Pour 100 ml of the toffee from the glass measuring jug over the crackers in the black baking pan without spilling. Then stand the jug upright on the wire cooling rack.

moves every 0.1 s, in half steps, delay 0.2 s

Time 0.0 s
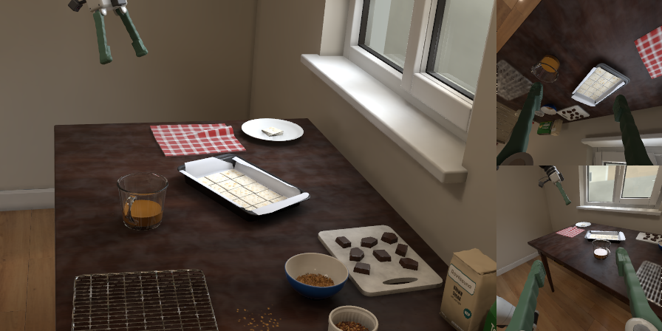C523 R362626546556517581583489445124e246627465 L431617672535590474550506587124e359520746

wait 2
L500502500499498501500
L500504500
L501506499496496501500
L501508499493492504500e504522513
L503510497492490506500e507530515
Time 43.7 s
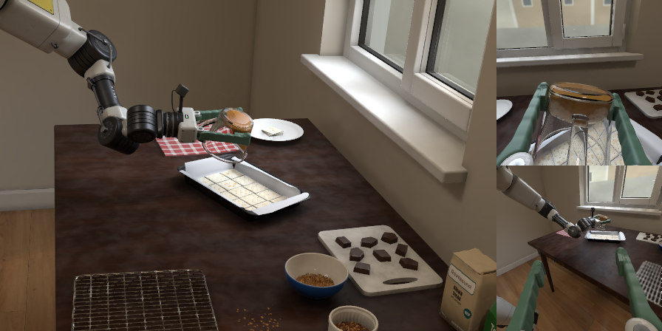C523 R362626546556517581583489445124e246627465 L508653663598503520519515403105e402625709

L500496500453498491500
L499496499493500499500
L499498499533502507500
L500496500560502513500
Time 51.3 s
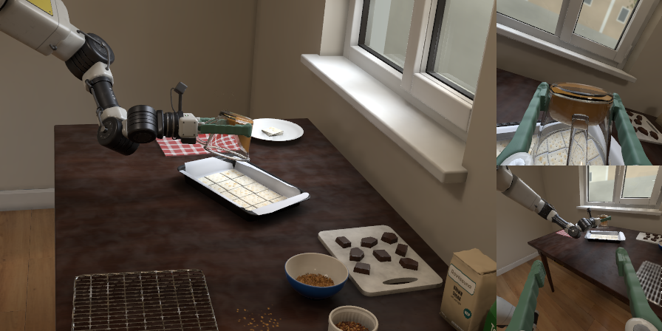C523 R362626546556517581583489445124e246627465 L508653663598503520520477405105e401628709

hold
L500496500
hold
hold
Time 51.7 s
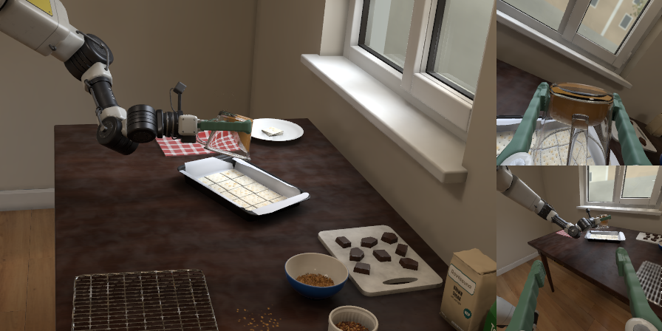C523 R362626546556517581583489445124e246627465 L508653663598503520520469407105e400628710

hold
hold
hold
hold
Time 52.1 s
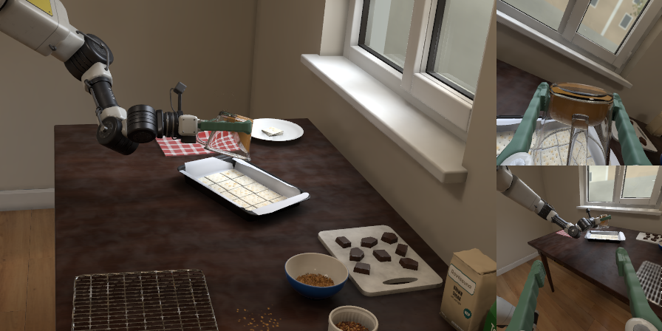C523 R362626546556517581583489445124e246627465 L508653663598503520520469407105e400628710

hold
hold
hold
L499496499520500505500e508492500
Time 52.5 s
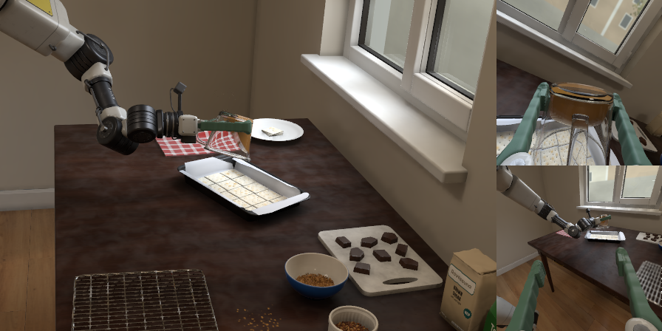C523 R362626546556517581583489445124e246627465 L508653663598503520520469407105e400628710

L499496499541502509500
L500496500561502512500
L499498501572502514500
L500496500562502513500e513484498
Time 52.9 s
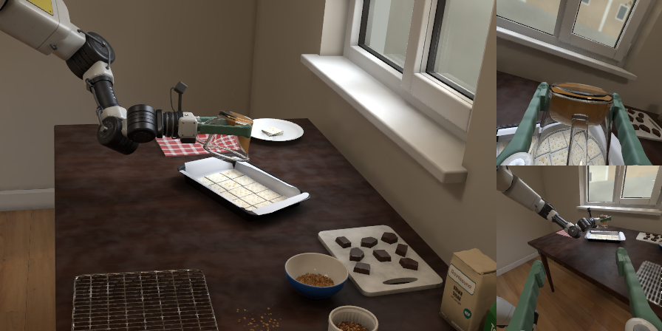C523 R362626546556517581583489445124e246627465 L508653663598503519520491402105e401627710

L500496500541502509500
L500496500506500503500
L497498500472498495500
L499496499445498488500
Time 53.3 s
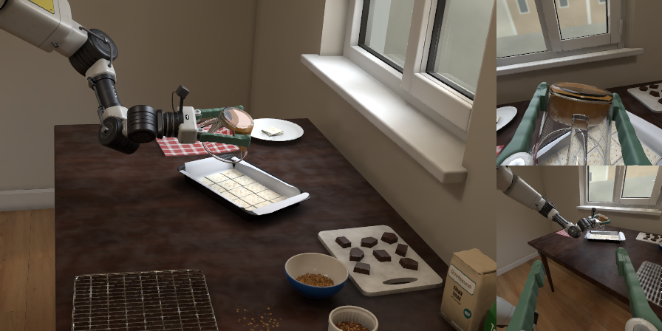C523 R362626546556517581583489445124e246627465 L508653663598503519518531406105e403625709

L499496499430498486500e492510500
L499496499435498487500
L499496499453500491500
L499496501492500500500
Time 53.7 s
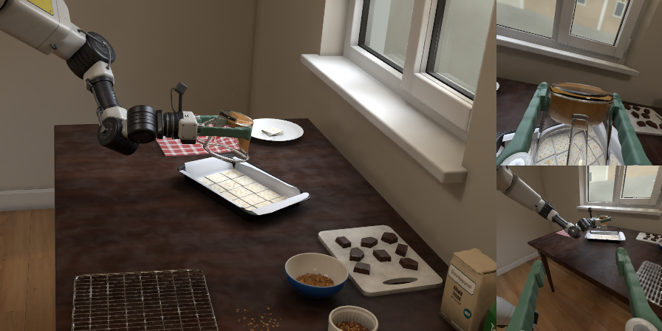C523 R362626546556517581583489445124e246627465 L508653663598503520520487403105e401627709

L499496501531500508500
L500496500560502513500
L500498500572502514500e514484500
L500496500562502513500
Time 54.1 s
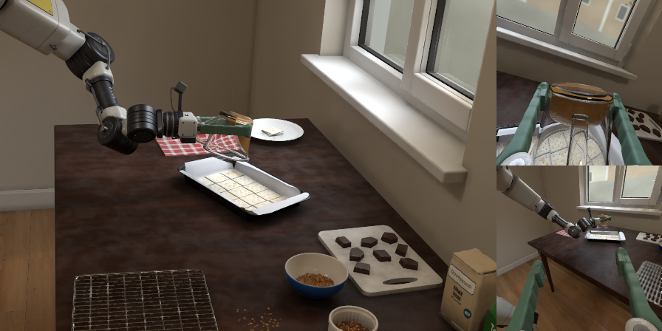C523 R362626546556517581583489445124e246627465 L508653663598503520520491402105e401627709

L499496499541502509500
L499496499506500503500e490512502
L497498500472498495500e483520500
L497498500445498488500
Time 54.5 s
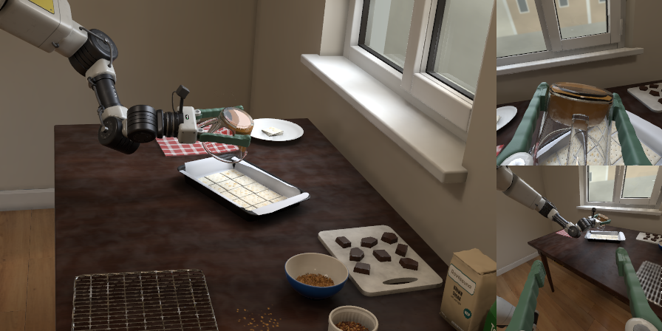C523 R362626546556517581583489445124e246627465 L508653663598503520518530406105e403625709

L500496500429498484500
L500498500435498487500
L499496501453498491500
L497496500493500499500e503494503
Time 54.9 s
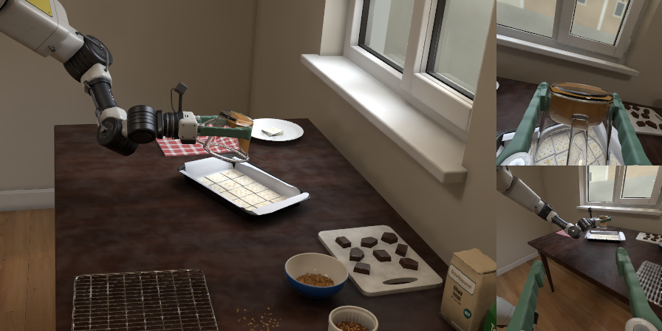C523 R362626546556517581583489445124e246627465 L508653663598503520520486403105e399629709

L499496499533502507500
L500494500560502513500
L500498500571502516500
L500496500562502513500
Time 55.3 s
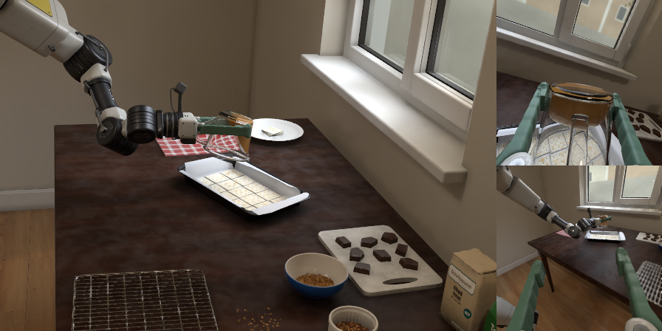C523 R362626546556517581583489445124e246627465 L508653663598503520520491402105e399629709

L499496499541502509500
L497496500506500503500
L497496500472498495500e500500500
L499498499445498488500
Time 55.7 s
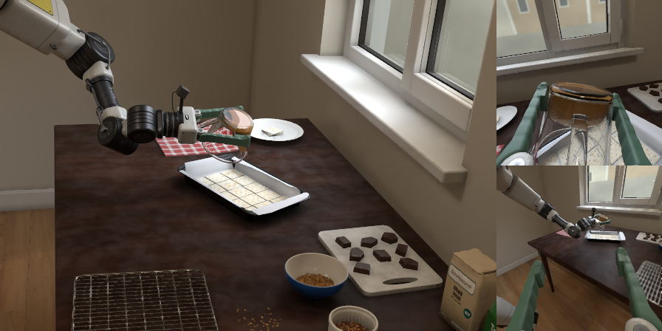C523 R362626546556517581583489445124e246627465 L508653663598503519518530406105e401627709

L500498500430498486500
L500498500435498487500
L500494500453498491500
L499496499493500499500e503496503
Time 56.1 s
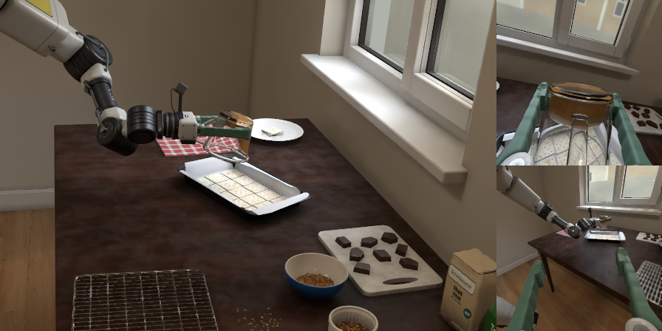C523 R362626546556517581583489445124e246627465 L508653663598503520520487403105e399629709

L499496499531502508500e510488504
L499496501560502513500
L499496501571502516500
L500496500562502513500
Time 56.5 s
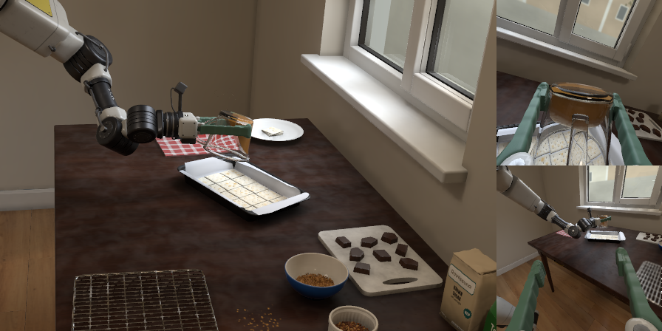C523 R362626546556517581583489445124e246627465 L508653663598503520520491402105e399629709

L500496500543502508500e510488498
L499498499507500501500
L499496499472498495500
L499498499443498490500
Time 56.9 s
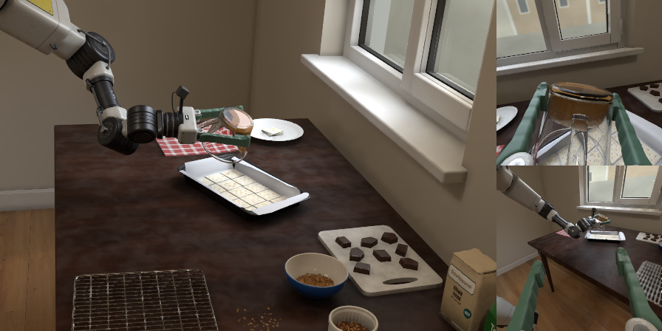C523 R362626546556517581583489445124e246627465 L508653663598503520518531407105e401627709

L499496499428498486500
L497496500435498487500e492508503
L499496501450500491500
L500496500473500493500
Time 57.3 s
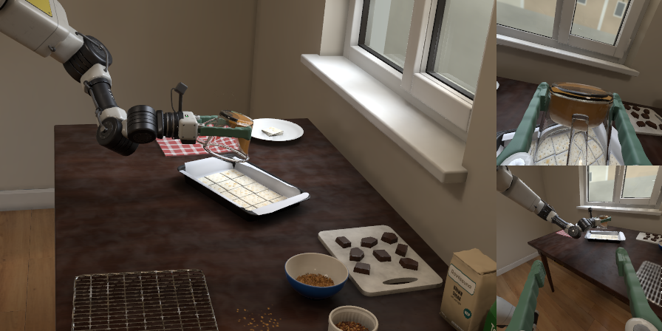C523 R362626546556517581583489445124e246627465 L508653663598503520520486403105e399629709

hold
hold
hold
L497498500499500501500
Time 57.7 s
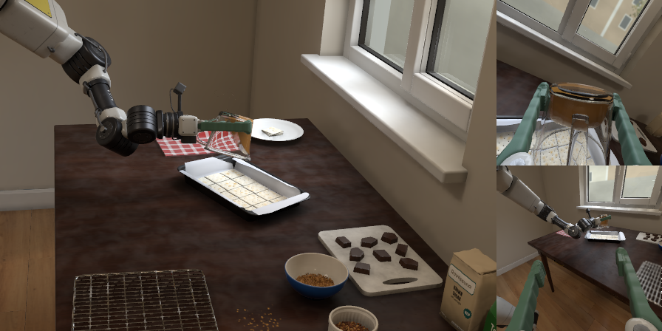C523 R362626546556517581583489445124e246627465 L508653663598502520520469407105e398630709

hold
hold
L500496500
hold
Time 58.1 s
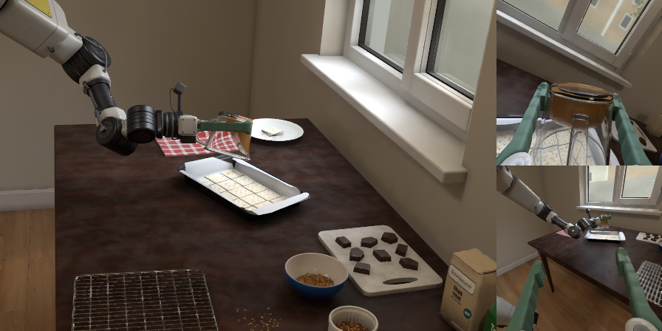C523 R362626546556517581583489445124e246627465 L508653663598503520520469407105e398630709

hold
hold
hold
hold
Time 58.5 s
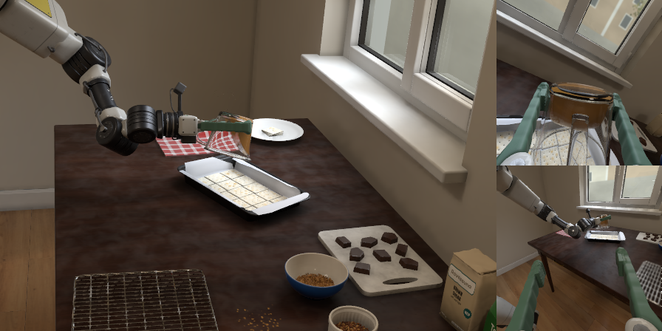C523 R362626546556517581583489445124e246627465 L508653663598503520520469407105e398630709

L499496499520500505500
L499496499543502511500
L500496500561502512500
L500496500572502514500e516482501
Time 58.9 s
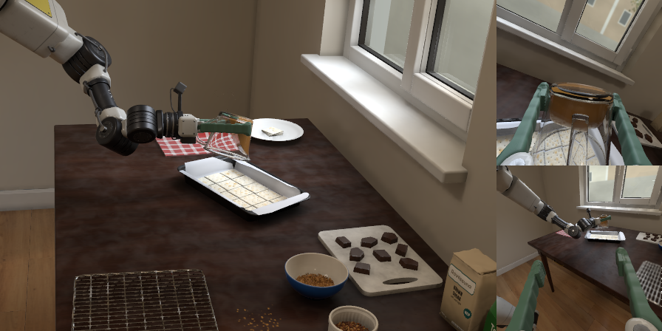C523 R362626546556517581583489445124e246627465 L508653663598503520520480404105e399630709

L500498500562502513500
L500496500541502509500
L499498499506500503500
L497496500472498495500
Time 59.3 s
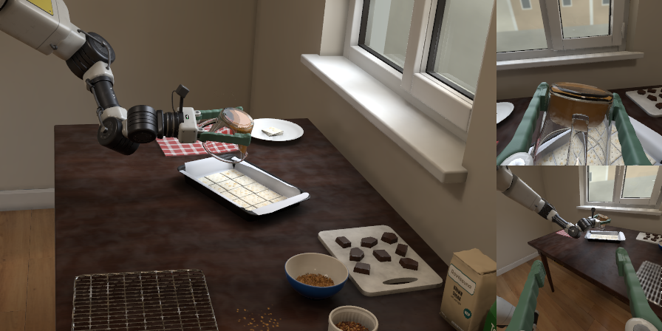C523 R362626546556517581583489445124e246627465 L508653663598503520518528406105e401627709

L499496499443498490500
L499496499429498487500e492510500
L497496500435498487500
L499496501455498489500
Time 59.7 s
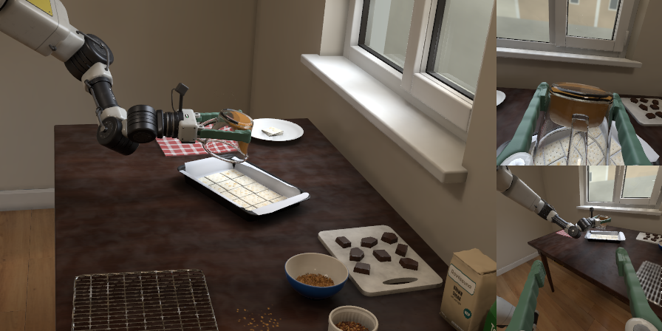C523 R362626546556517581583489445124e246627465 L508653663598503520520500402105e400628709

L500498500493500499500
L500496500531502508500
L500494500560502513500e514482503
L499496499572502514500
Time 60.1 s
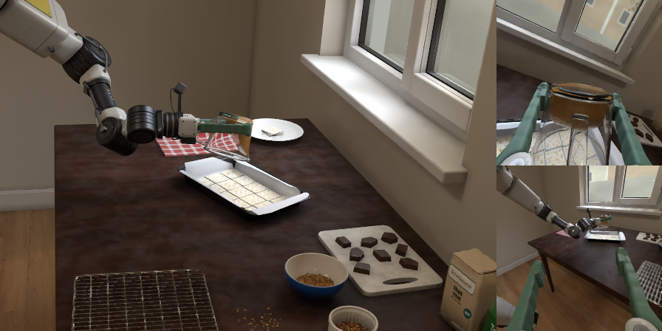C523 R362626546556517581583489445124e246627465 L508653663598503520520480404105e399630709

L497498500562502513500
L499498501541502509500
L500496500507500501500
L499496499472498495500
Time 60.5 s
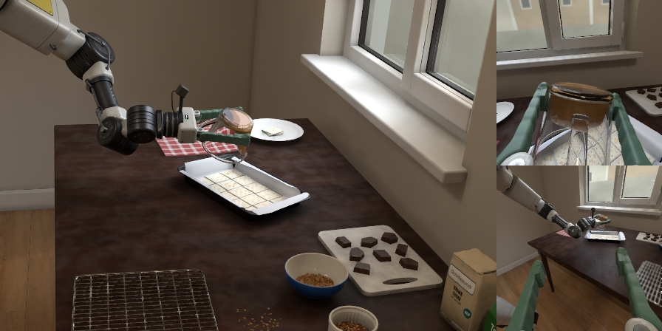C523 R362626546556517581583489445124e246627465 L508653663598503520518528406105e401627709

L499496499443498490500e494506500
L500496500430498486500
L500498500435498487500
L497498500453498491500
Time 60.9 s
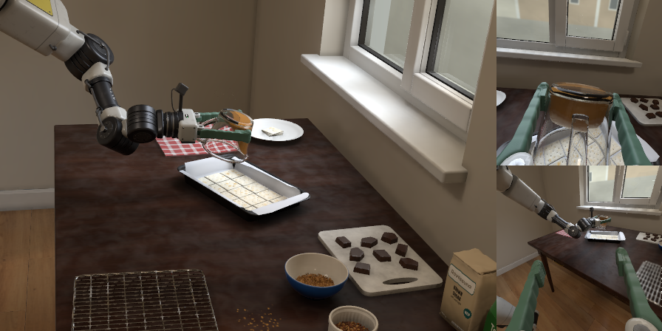C523 R362626546556517581583489445124e246627465 L508653663598503520520501402105e400628709

L497496500493500499500
L499494499530502507500e509488503
L500496500560502513500
L500496500572502514500
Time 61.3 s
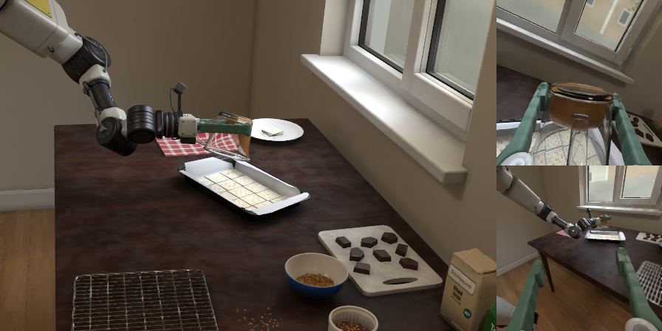C523 R362626546556517581583489445124e246627465 L508653663598503520520480404105e398630709

L499498501562502513500
L500496500541502509500e511488503
L499496499506500503500
L499496499472498495500
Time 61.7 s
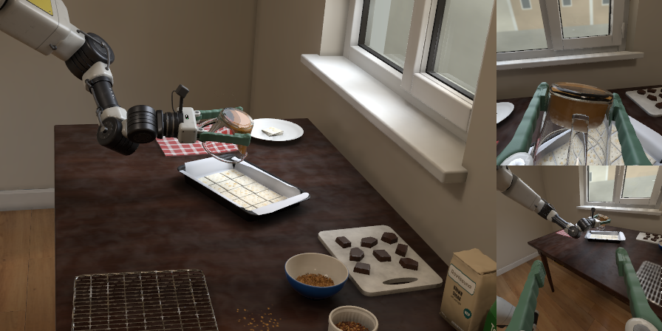C523 R362626546556517581583489445124e246627465 L508653663598503520518528406105e401627709

L500496500445498488500
L500498500430498486500e490510502
L497498500435498487500
L497496500453498491500
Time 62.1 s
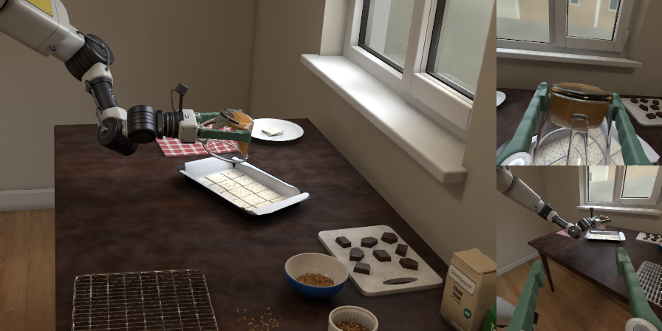C523 R362626546556517581583489445124e246627465 L508653663598503520520508402105e400628709

L497496500493500499500
L500496500531502508500
L500494500560502513500e513482501
L500496500571502516500
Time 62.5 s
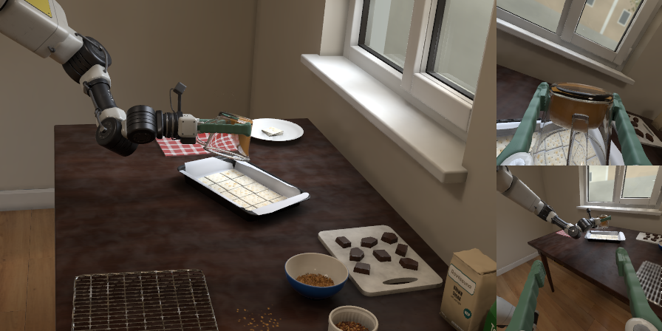C523 R362626546556517581583489445124e246627465 L508653663598503520520480404105e399630709

L500498500562502513500
L499498499541502509500
L497496500506500503500
L499496499472500495500
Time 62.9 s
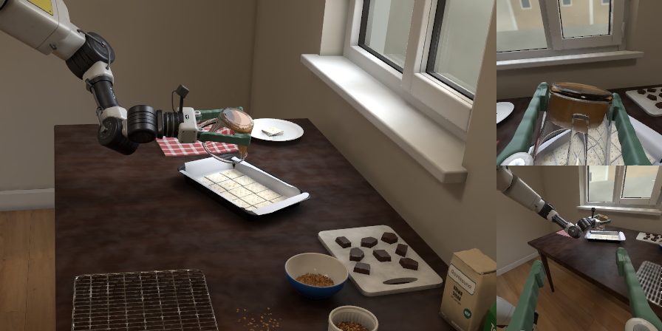C523 R362626546556517581583489445124e246627465 L508653663598503520518528406105e401627709

L499496499445498488500e496508499
L499496501429498484500
L500496500435498487500
L500496500450498491500
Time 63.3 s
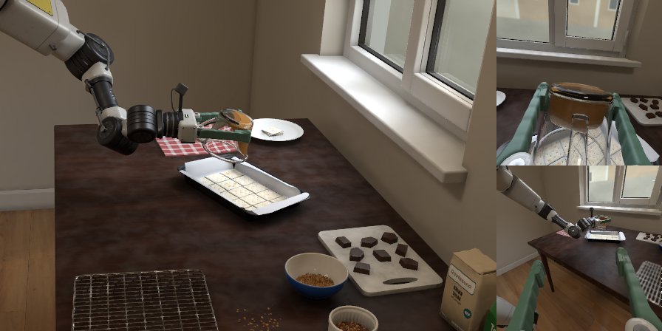C523 R362626546556517581583489445124e246627465 L508653663598503520519508402105e400628709

L497498500473498496500
L497496500491500497500
hold
hold
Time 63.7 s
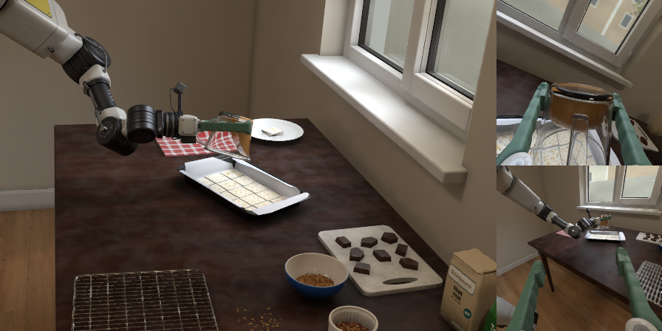C523 R362626546556517581583489445124e246627465 L508653663598503520520469407105e398630709

hold
L499498499499500501500
hold
L500496500
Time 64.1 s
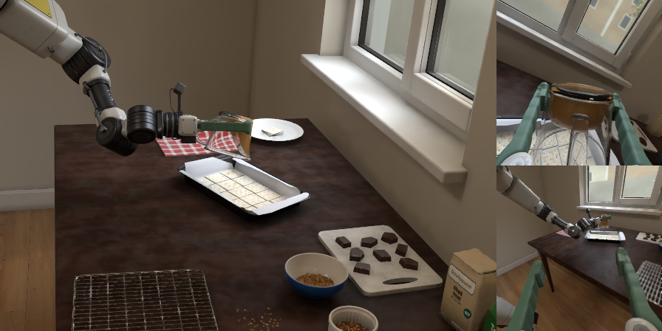C523 R362626546556517581583489445124e246627465 L508653663598503520520469407105e398630709

hold
hold
hold
hold
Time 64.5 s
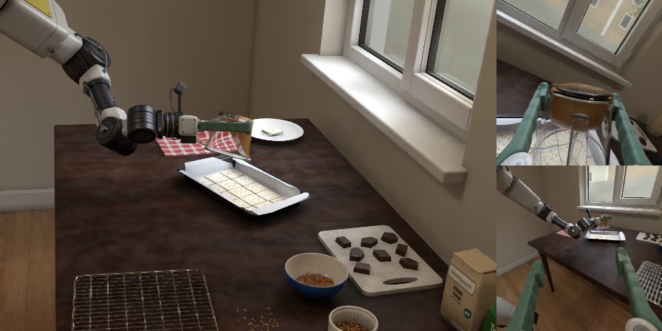C523 R362626546556517581583489445124e246627465 L508653663598503520520469407105e398630709

hold
L497496500520500505500
L497496500543502511500e511486500
L500496500561502512500
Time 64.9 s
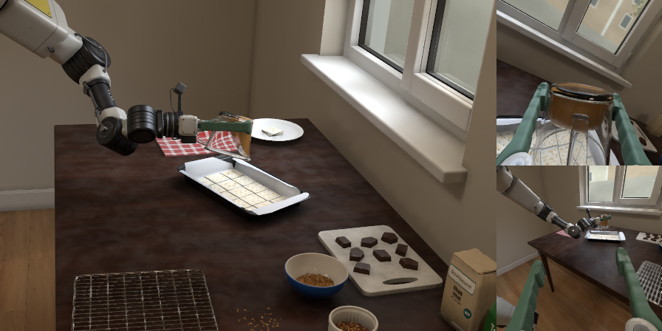C523 R362626546556517581583489445124e246627465 L508653663598503520520471406105e398630709

L501496501571502513500
L499498499562502513500
L499496499541502509500
L499496499506500503500e507494501
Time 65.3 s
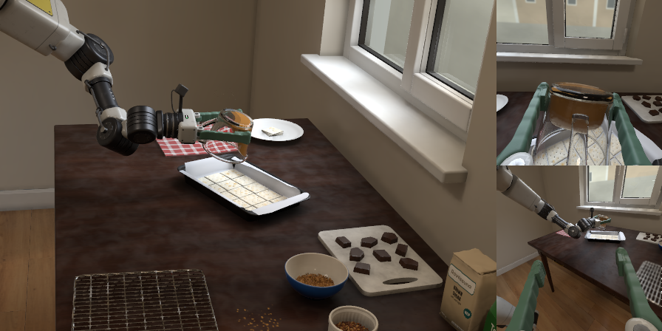C523 R362626546556517581583489445124e246627465 L508653663598502520519519404105e400628709

L500496500472498495500e503500500
L499496499443498490500
L499498499430498486500
L499496499435498487500
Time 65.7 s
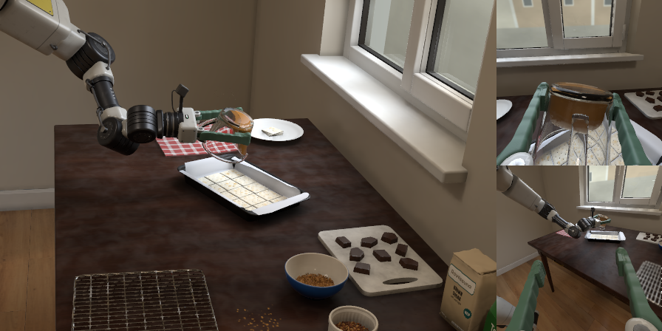C523 R362626546556517581583489445124e246627465 L508653663598503520519515403105e401627709

L499496501453498491500
L499496501493500499500
L500496500533502507500e509488503
L500496500560502513500
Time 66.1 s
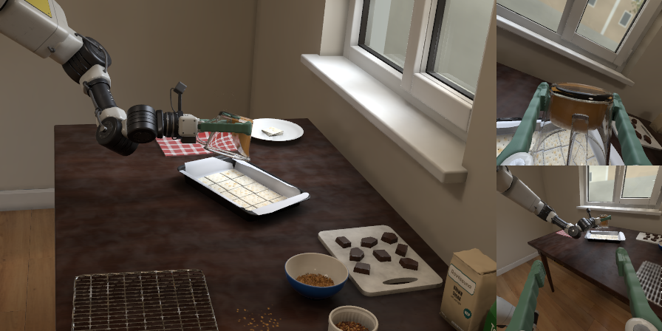C523 R362626546556517581583489445124e246627465 L508653663598503520520473406105e399630709

L500496500571502516500
L497498500562502513500
L499496501541502509500e510488501
L499498499506500503500
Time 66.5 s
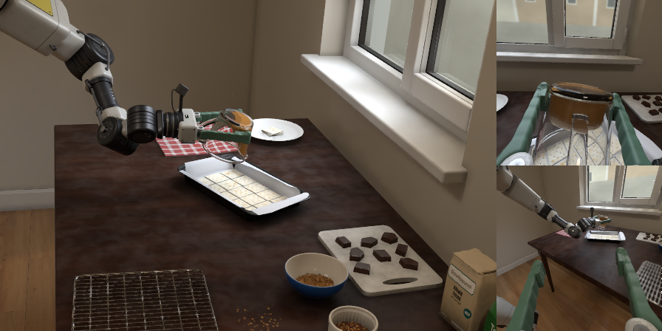C523 R362626546556517581583489445124e246627465 L508653663598503520519519404105e400628709

L500496500472498495500
L499498499445498488500
L499496499430498486500e490510502
L499496499435498487500
